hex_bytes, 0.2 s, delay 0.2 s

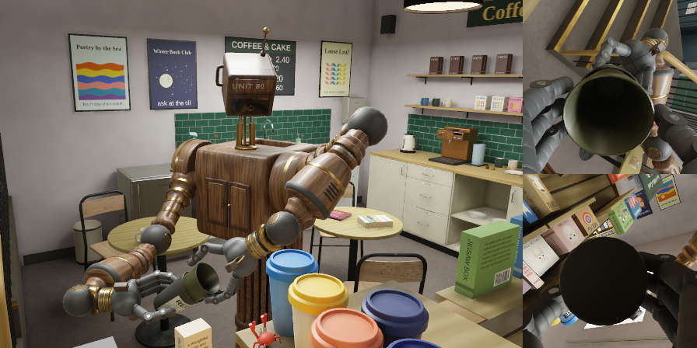R -216 536 943, 100 -5 -1, -2 -42 91, 60, tips 0 -41 144, 23 31 146, 0 37 147, -23 33 147. L -129 470 914, -78 61 13, -56 -78 30, 81, tips 0 51 145, 23 -43 147, 0 -48 146, -23 -42 147. Camera 1726, 0 22 97, 100 -1 0

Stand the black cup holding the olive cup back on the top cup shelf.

800800800800800800A488008008008008008008008008008008008007F78008218027FC8134AE8008298018007D78018007D88008007D2801
